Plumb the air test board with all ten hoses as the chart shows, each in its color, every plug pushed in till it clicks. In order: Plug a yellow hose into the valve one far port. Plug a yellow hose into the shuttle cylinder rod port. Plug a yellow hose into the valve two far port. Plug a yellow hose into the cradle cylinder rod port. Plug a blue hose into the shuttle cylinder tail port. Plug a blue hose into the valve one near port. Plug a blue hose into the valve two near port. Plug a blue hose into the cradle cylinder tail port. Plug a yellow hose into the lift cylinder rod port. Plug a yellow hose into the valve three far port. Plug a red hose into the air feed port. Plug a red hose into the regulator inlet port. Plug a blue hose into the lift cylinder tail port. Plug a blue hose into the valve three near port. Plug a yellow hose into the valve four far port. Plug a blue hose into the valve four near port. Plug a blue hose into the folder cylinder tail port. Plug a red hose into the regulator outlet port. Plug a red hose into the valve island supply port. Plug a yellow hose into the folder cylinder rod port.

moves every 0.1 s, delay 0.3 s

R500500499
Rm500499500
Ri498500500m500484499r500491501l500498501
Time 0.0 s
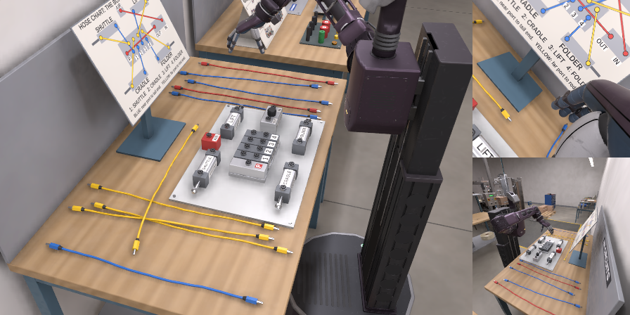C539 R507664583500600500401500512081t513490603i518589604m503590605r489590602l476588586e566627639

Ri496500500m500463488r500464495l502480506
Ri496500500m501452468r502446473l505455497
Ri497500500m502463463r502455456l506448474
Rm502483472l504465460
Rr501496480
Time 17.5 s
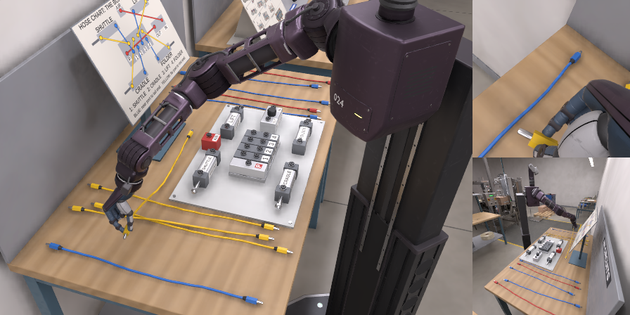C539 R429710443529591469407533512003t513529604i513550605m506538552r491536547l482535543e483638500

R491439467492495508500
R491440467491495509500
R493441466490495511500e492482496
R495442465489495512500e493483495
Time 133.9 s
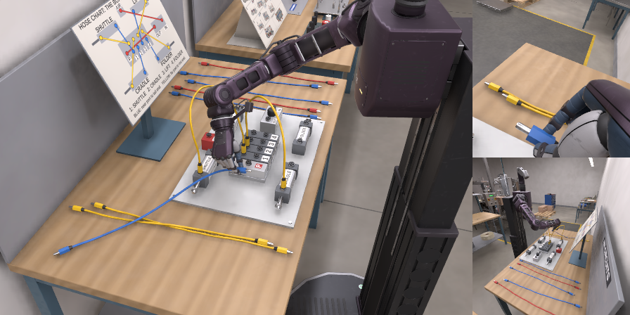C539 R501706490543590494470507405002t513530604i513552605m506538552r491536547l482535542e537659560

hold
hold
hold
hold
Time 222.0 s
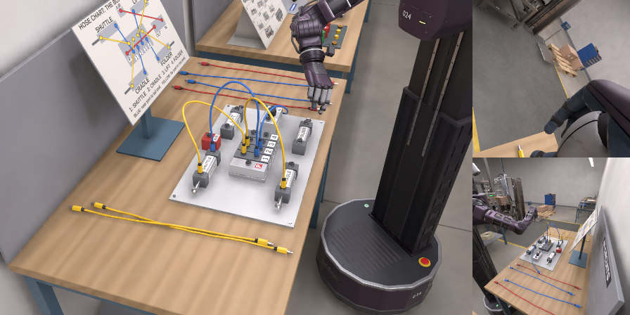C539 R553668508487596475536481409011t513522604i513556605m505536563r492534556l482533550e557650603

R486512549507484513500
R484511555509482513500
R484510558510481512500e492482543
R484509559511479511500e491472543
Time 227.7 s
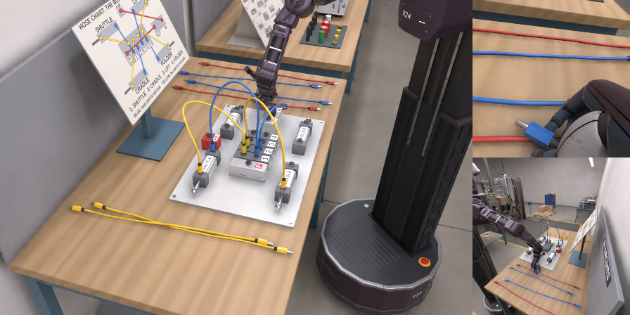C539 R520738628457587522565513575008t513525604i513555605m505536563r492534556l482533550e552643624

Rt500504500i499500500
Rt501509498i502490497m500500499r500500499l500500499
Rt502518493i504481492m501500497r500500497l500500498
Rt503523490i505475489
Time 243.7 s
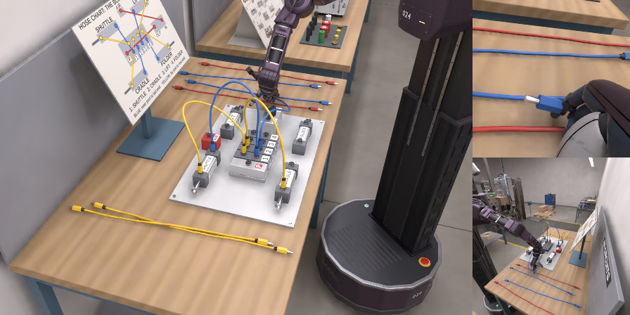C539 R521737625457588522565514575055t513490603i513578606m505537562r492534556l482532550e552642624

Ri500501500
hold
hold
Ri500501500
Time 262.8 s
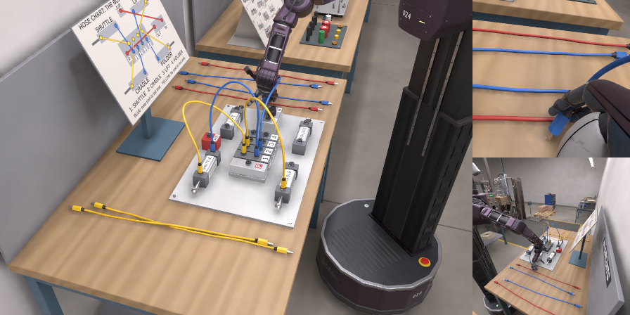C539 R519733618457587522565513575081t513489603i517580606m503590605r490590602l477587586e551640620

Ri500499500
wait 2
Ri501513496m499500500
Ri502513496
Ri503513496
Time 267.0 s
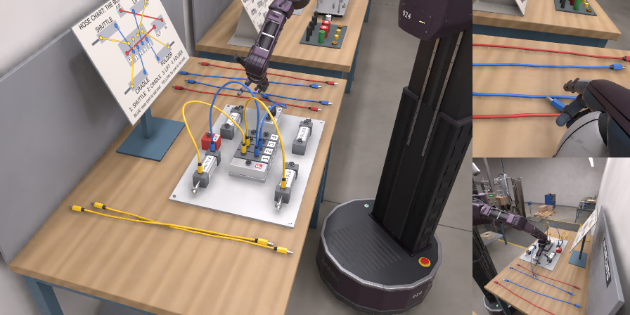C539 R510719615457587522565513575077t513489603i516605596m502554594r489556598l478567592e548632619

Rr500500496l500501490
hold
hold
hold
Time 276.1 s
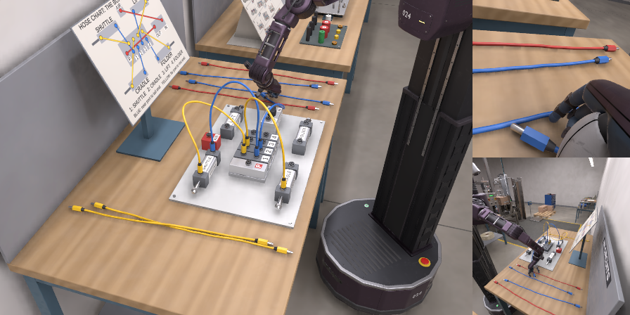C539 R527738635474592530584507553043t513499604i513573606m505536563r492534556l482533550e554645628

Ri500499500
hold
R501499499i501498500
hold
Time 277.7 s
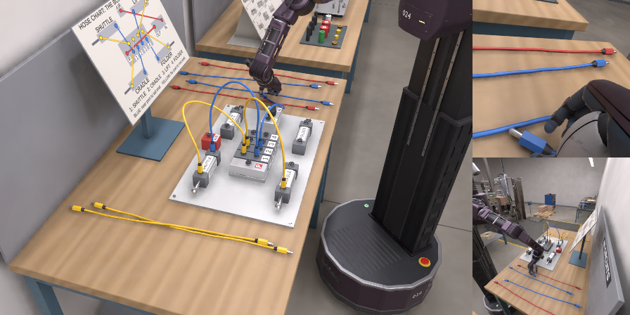C539 R527736635474592530584507553013t513521604i513556605m505536561r492534555l482533549e553643630

R501513499
R501508499
hold
Ri499503501
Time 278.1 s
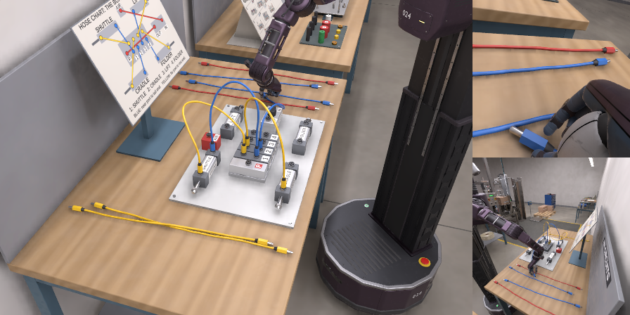C539 R527738635474592530584507553012t512522604i513556605m505537562r492534556l482533550e554646628

Ri499504501
R500504500
R498504502i498505501
R497504504i498506501
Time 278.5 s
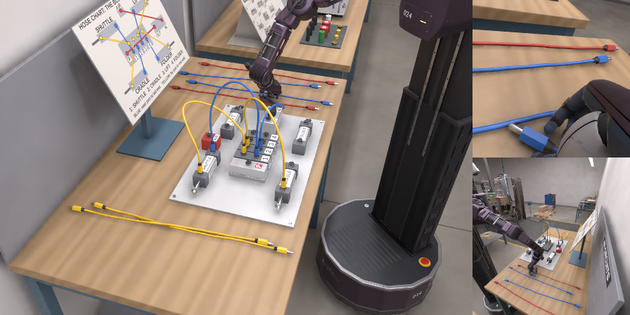C539 R528738635474592530584506553013t512520604i514556605m505537562r492534556l482533550e554646628

R497504504
Ri499506501
hold
hold
Rt500504500i500499501
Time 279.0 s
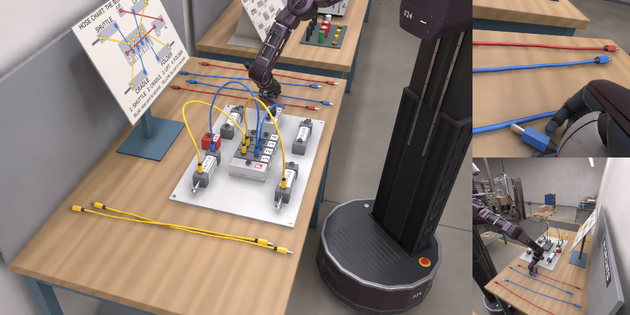C539 R527738635474592530584506553014t512520604i512557605m505537562r492534556l482533550e554646628

Ri500498501
Ri500498501
Rt500504500i500497500
Ri500496500
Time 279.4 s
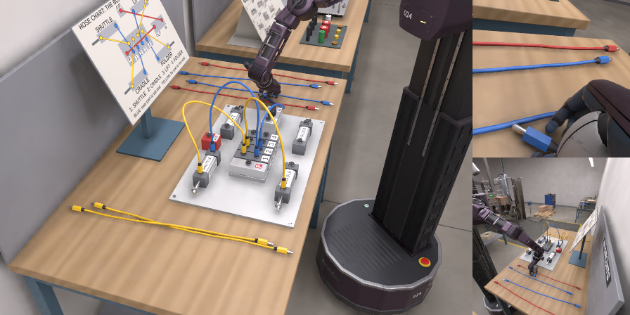C539 R527738635474592530585506553011t512523604i512556605m505536562r492534556l482533550e554646628

Rt500503500
Rt500503500
Rt500504500i500496500
Rt501500500i500501500
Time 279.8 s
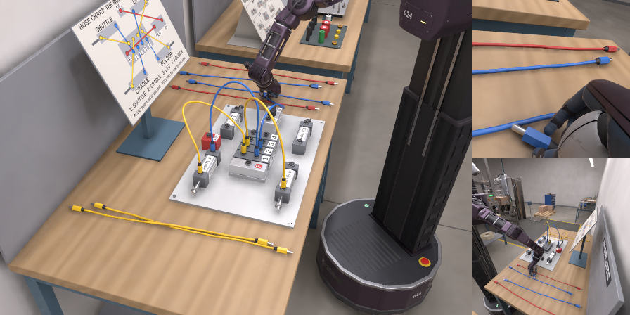C539 R527738636474592530585506553006t512526604i513553605m505536562r492534556l482533550e554646628

Rt501511496i502489496m500500499r500500499l500500499
Rt502522491i504478491m500500497r500500497l500500498
Rt504529485i506471485l501500498
Rt504528486i505473486m500500497l501500498
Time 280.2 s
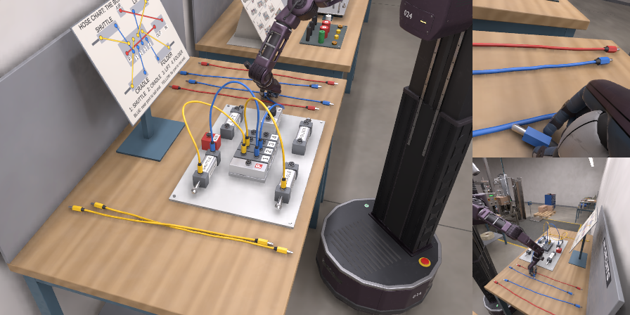C539 R527738636474592530585506553004t513528604i513553605m505536562r492534556l482533550e554646628

Ri505474487m500500497r500500498l501500498
Rr500500498
Rm500500497r500500498l500500498
hold
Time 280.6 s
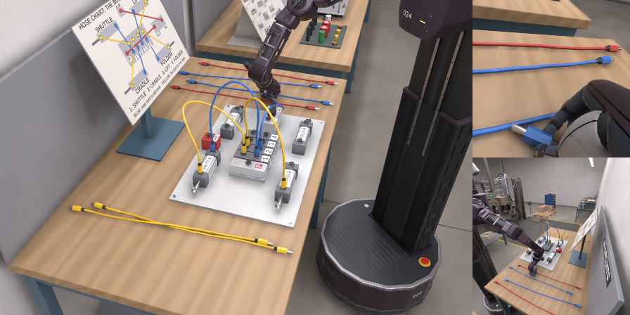C539 R527739636474592530584506553001t512530604i513550604m505537558r492534552l483533547e554647628

Ri505475487m500500497r500500498l500500498
hold
hold
Rm500501498r500501498l500501498
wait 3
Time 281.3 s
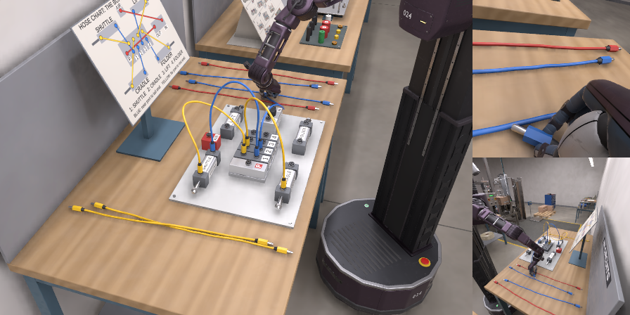C539 R527739636474592530584507553002t512530604i514550604m505538553r492534548l482534543e554647628

R499500499r500501499l500501500
R500496499e496492502
R500485499
R501470499t504521491i503481492r499501499l500501499
R502469500t503512496i501489497m500500499
R502482500t503515494i501487495
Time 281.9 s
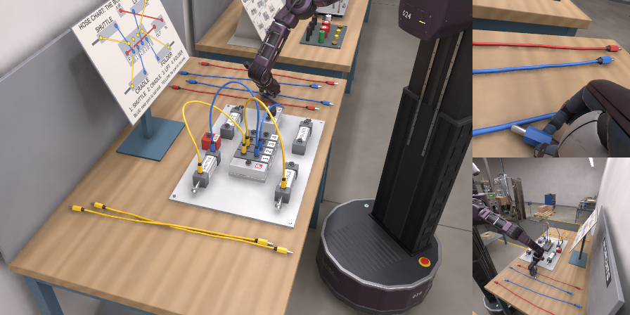C539 R526737636474592530584507553002t512530604i514550604m505538553r492535547l482535543e553643629

Rt503518493i501483493r500501500
Rt502512496i502489496
Rm500500501
hold
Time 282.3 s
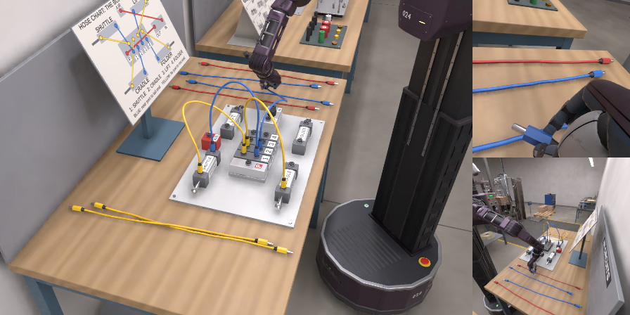C539 R527729636473592530584507553002t513530604i513551605m505538552r491536547l482536542e551637634

hold
R501488496
R501477492499500501500
R502470490497502507500
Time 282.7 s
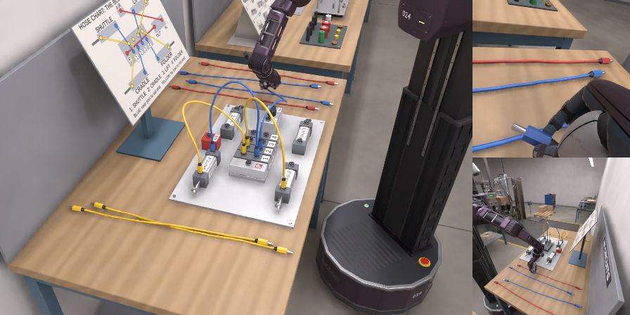C539 R526729636474592530584507553003t513529604i513551605m505538553r491536547l482536542e551637634

R505470489494505513500t503514495i502488496e499470524
R508463484488511517500e503465533
R512455478483516517500t503517493i503485494
R516449471480522513500t503520491i503482492
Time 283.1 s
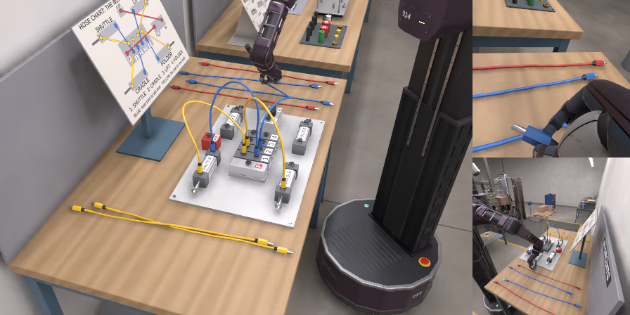C539 R527718632466590527585517551003t513529604i513551605m505538553r491536547l482536542e550627640

R519448467480525507500t503523490i503479490
R522450462481527502500t504525488i503476488
R525453459482528500500t505527486i503473485
R528456456483529499500i505474486
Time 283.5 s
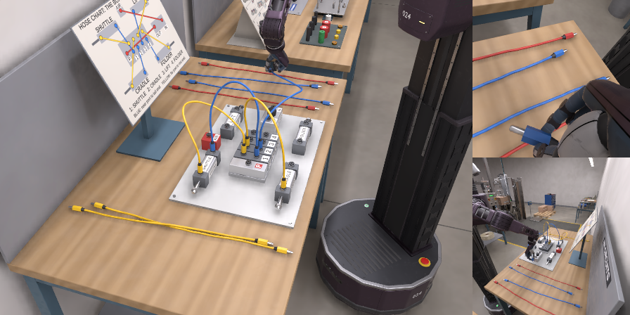C539 R532699621455588516589542519002t513530603i516551605m505538553r491536547l482536542e555615656

R530460455484528498500e505488507
R532464453485528497500e501488501
R533467450486528497500e498490497
R534471447486528496500e494492489
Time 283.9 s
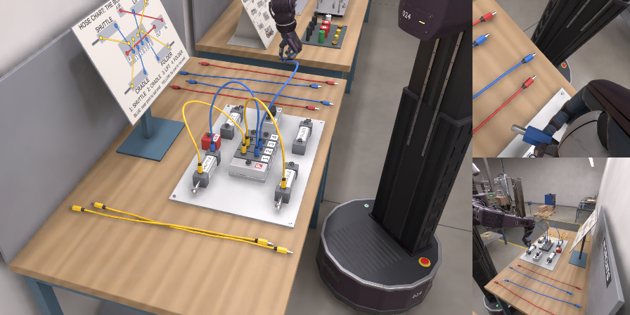C539 R543681604460591511587542474001t513530603i513550604m505538553r491536547l482536542e558610661

R533475445487527496500
R531479443487527497500
R529483440488527497500
R524486437488527497500
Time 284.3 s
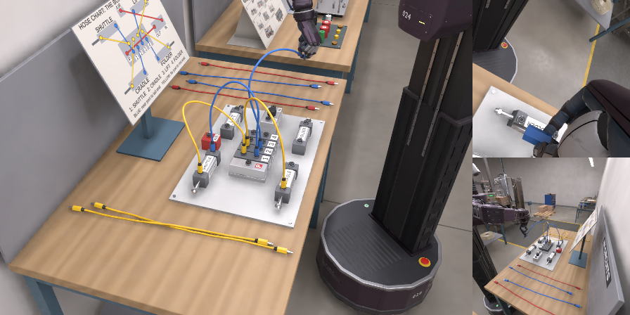C539 R555669584467594508571530437001t514530603i513550604m505538553r491536547l482536542e556606657

R518490435488527497500
R508493433488529497500e485504447
R497498432488529497500e489511445
R484505436488527500500e493519450
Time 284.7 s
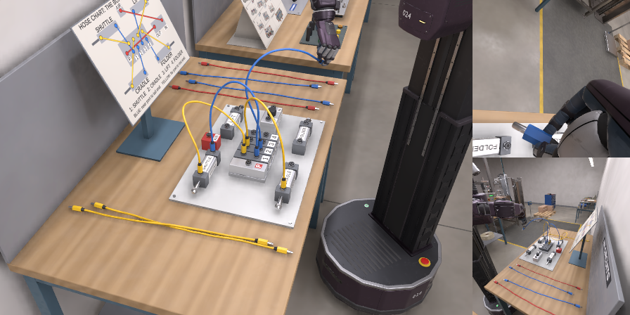C539 R565664560472596505543517411001t514530603i513550604m505538553r491536547l482536542e548604640

R475515441488525506500
R474529450488521514500
R478543457489516522500
R484555468492509526500e511554463
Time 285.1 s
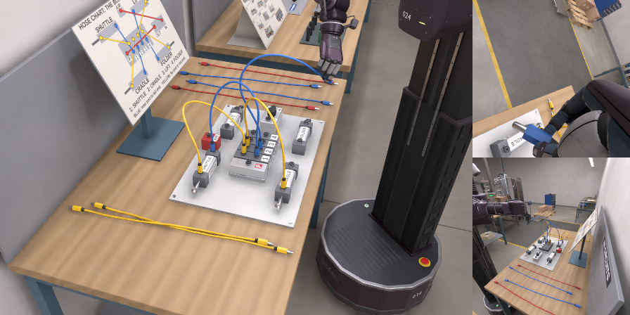C539 R560665535473596500507502400001t514530603i513550604m505538553r491536547l482536542e545610619

R488562477494504526500e515553471
R488564486496501523500
R486563492498500519500t502526486
R484557498499499515500
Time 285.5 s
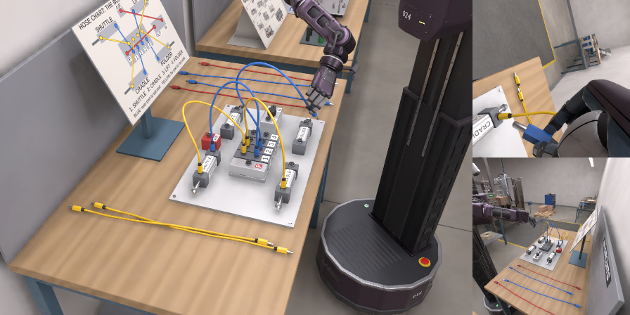C539 R551685521444583496493490401001t514530603i513550604m505538553r491536547l482536542e548630604

R485547501499499510500e515530496
R487535502500500506500
R489526501500500504500
R494514501
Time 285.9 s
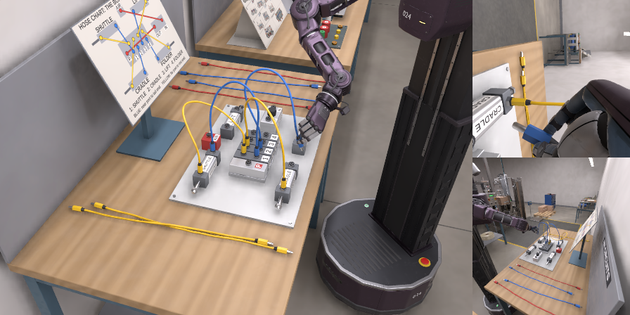C539 R544707519429570494496486401001t514530603i513550604m505538553r491536547l482536542e555646601

Rt502523489i505476488
Rt500515494i503484493m500500499
R501500500t500510497i502489496
hold
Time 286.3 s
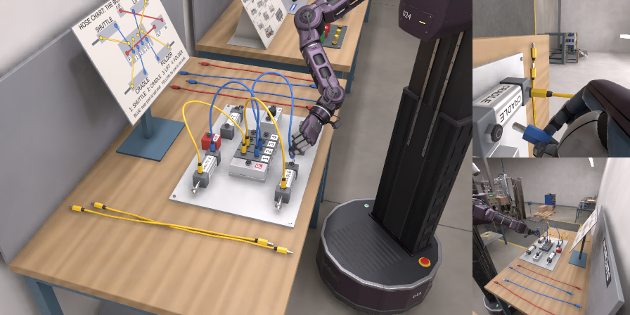C539 R540713520426567494496486401001t514530603i513550604m505538553r491536547l482536542e557650601

Rt500512496
Rm500500501
hold
hold
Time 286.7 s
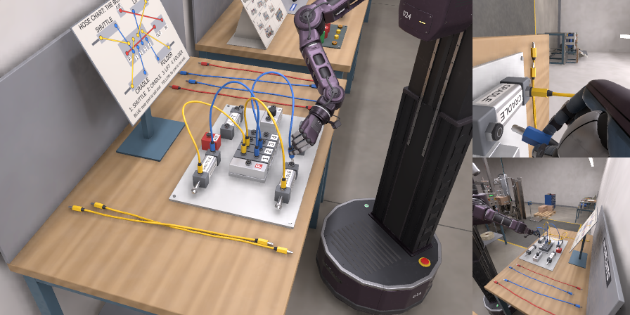C539 R540713520426567494496486401003t513528604i513550604m505538552r491536547l482536542e557650601

R499504501504500500500
R497507503508500500500
R497506502
hold
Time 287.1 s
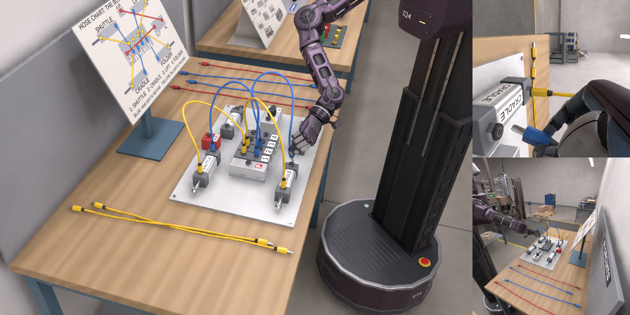C539 R540714520427568495496488401003t513529604i513550604m505538553r491536547l482536542e557650600

hold
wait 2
R502498500
R503498500501500500500
R503500500
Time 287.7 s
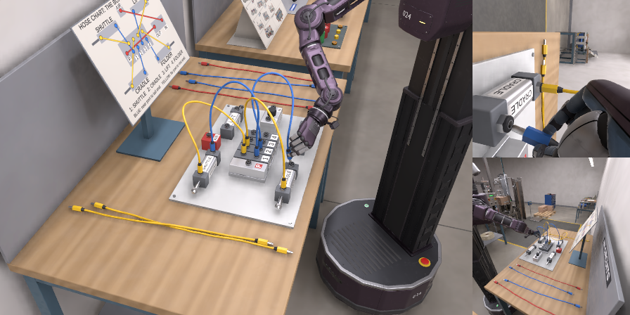C539 R539716521427568498496493400003t513529604i513550604m505538553r491536547l482536542e557649599

R503502499
R503504499
R503504499
R502503499
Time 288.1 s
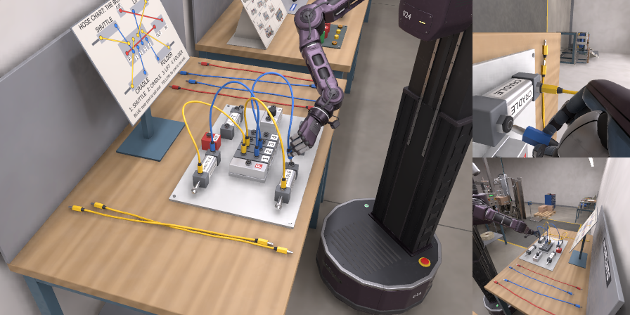C539 R540716521427568499496494400003t513529604i513550604m505538553r491536547l482536542e558649599

R502502499
R505501499
R508501498
R507501498t501514495i502488496
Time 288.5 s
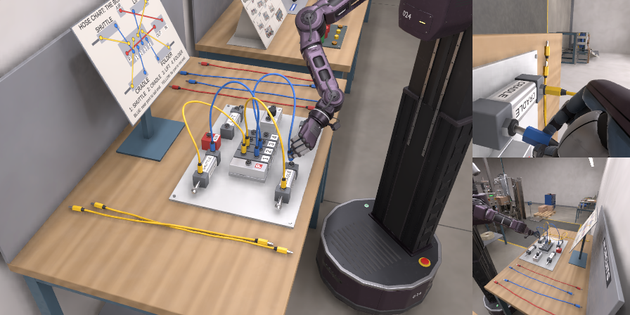C539 R540717521427568499496494400003t513529604i513550604m505538553r491536547l482536542e558650599

Rt501512496i502489496
Rt502513496i502488496
hold
Rt502514495i502486495
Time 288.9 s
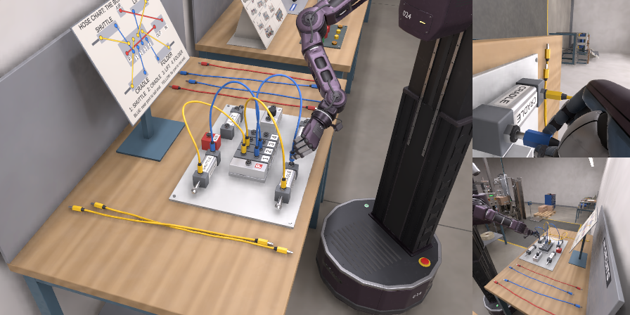C539 R542717520427568499496494400003t512529604i513551604m505538553r491536547l482536542e559651598

Rt503517493i503483493
hold
R501501500t502513496i502488496
R501504501t502515495i502485495
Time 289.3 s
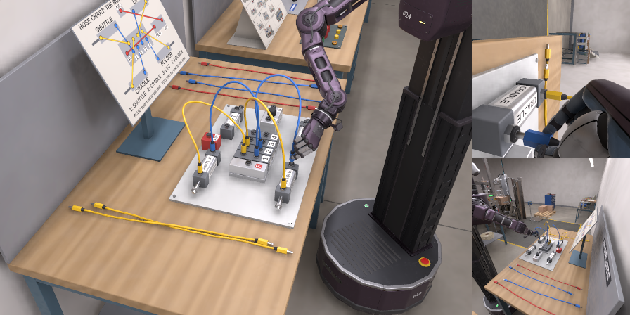C539 R542717520427568499496494400002t512529604i513550604m505538553r491536547l482536542e559651598

R501507502t503518493i503482493
R501510502t503522491i504479491
R501511500t504525489i505475488e504504497
R501513501t505526487i505472485e504505497
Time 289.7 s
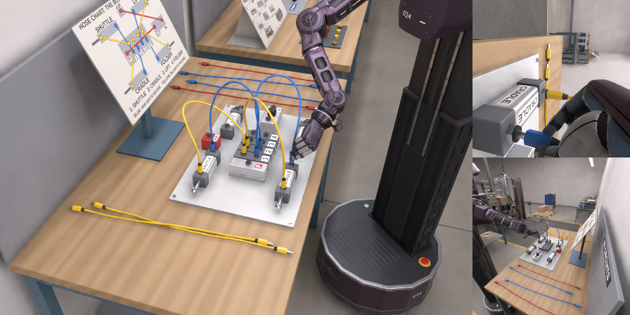C539 R542718521427568499496494400002t512530604i513551605m505538553r491536547l482536542e559652598

R501512501t506528486i506470484e504505498
R501509501
hold
Rt507528486
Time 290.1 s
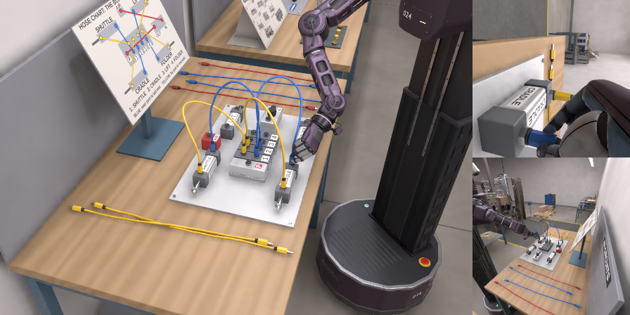C539 R542722520426567498496493400000t509532603i513551605m505538553r491536547l482536542e561653597

hold
hold
R500504501t507523489i505474487m500500501r500499501l500500501
R501501500t506508497i503487495m500498503r500498503l501498502
R501500500t505494501i500501500m500498506r500497505l501498504
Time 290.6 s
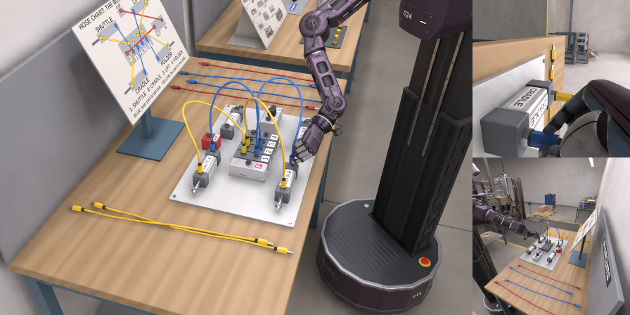C539 R543722520426567498496493400000t508532603i513552605m505538553r491536547l482536542e561653597

R501500500t504490501i499504500m500499505r500499505l500498504
R501500500t504490501i499504500m500500504l500499504
R501499500t501493501i499503500r500500502l500499503
R503496500t500498501m500500502r500500502l500500504
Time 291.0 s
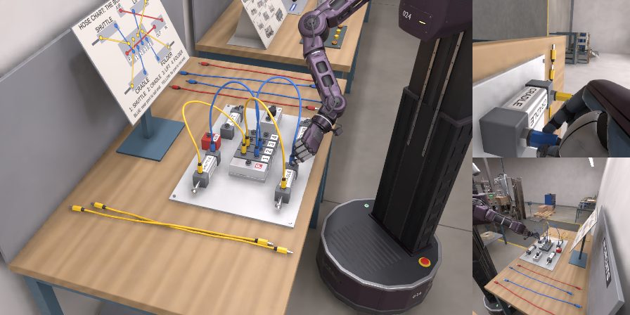C539 R543722520427568499496494400004t512528604i513554605m506536558r492534551l482534546e561653597

R507492499i499500500m500500502l500500504
R510487499i500499500r500500502l501500504
R513483499m500500502l501500502
R516477499500500499500l500500499
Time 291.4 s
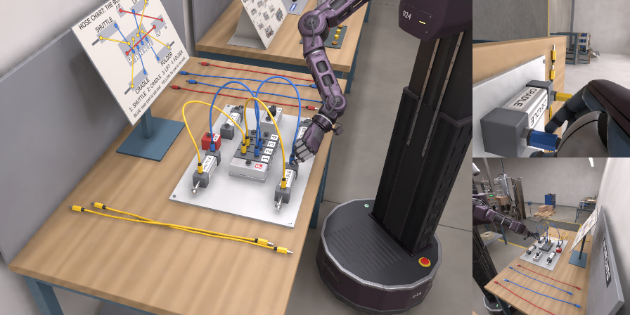C539 R544720521427568499496494400012t513522605i512557605m506536560r492534554l482533550e560653598

R519471499500500498500m500501501e491485500
R520461498499500493500e487478501
R520452497499500488500e484471504
R515445497498500484500e483466507
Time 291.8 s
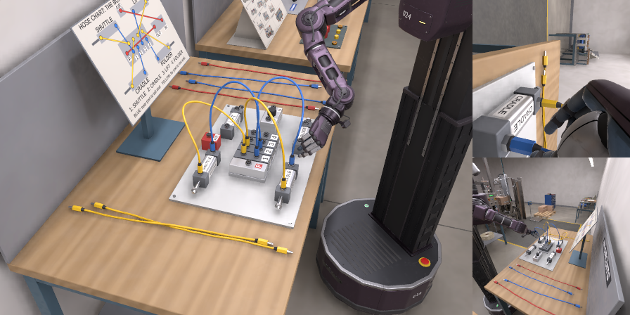C539 R550712520428569499496494400011t513522605i512556605m506536562r492534555l482533551e558649598

R509442498498500482500e482461511
R502442499498500481500e483459514
R497441500498500481500e486458514
R492442500499500481500e488457517
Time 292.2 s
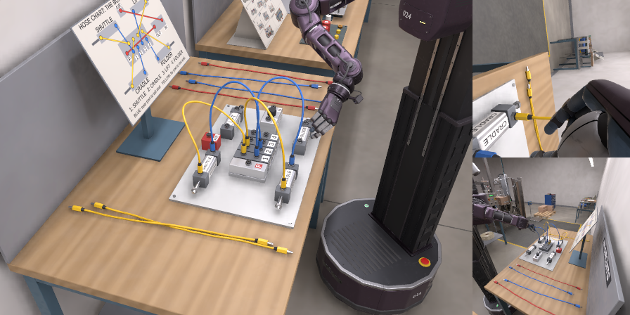C539 R556691519443582497495492400012t513522605i512556605m506537562r492534555l482533550e551636601

R489443500499500482500e491457517
R488447500498500483500
R489453500498501485500
R493469500499500490500
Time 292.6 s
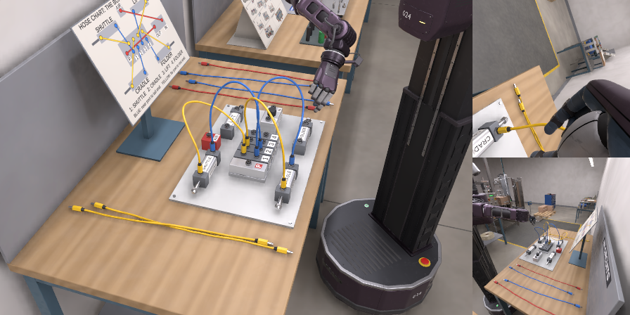C539 R553669520465594495493492401012t513522605i512556605m506537562r492534555l482533550e546619608

hold
R501498499500500499500
hold
hold
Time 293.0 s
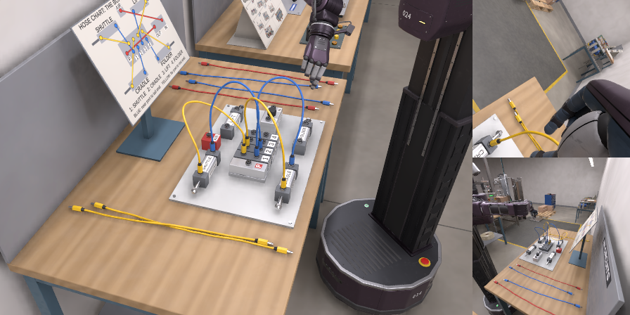C539 R550656520480598493491491401012t513522605i512556605m506537562r492534555l482533550e545611611

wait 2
B502502498
B505507494
B509513487
B514520481
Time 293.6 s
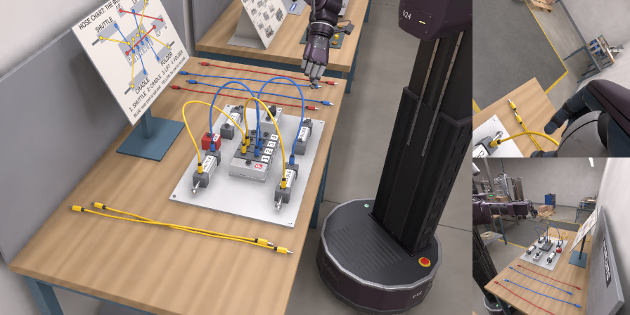C539 R550656520480598493491491401012t513522605i512556605m506537562r492534555l482533550e545611611

B519526475
R500500497 B524531469
B527536464
B531541459
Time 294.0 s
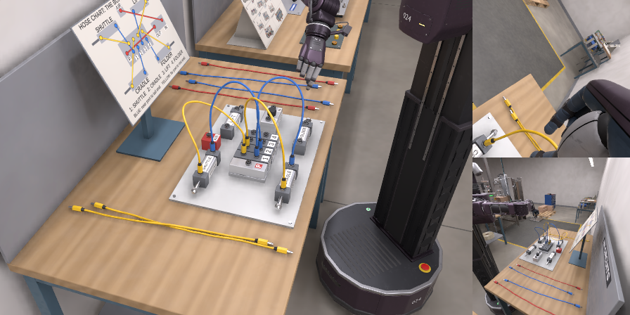C539 R546656516479598494486491401012t513522605i512556605m506537562r492534555l482533550e545611607

B534545455
B538549451
B541552447
B542554446
